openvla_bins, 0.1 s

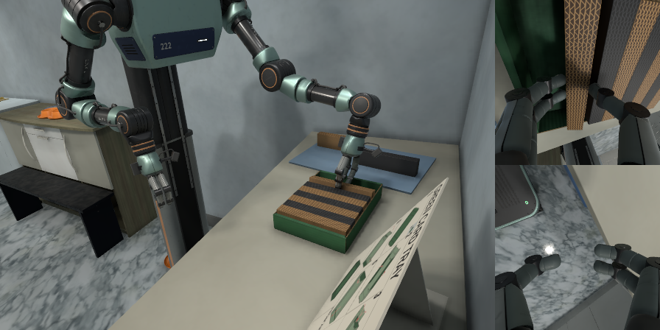R -230 108 852, 27 95 18, 46 4 -89, 40, tips 0 -29 130, 12 28 131, -12 28 131. L 287 52 948, -20 94 29, -60 11 -79, 30, tips 0 24 145, 12 -23 147, -12 -23 147. Base. Camera 547, -9 -90 -43

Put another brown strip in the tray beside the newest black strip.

128 128 128 128 128 128 80 128 128 128 128 128 128 128 128 128 125 127 123 128 128 128 77 128 130 128 128 127 128 128 126 128 128 128 128
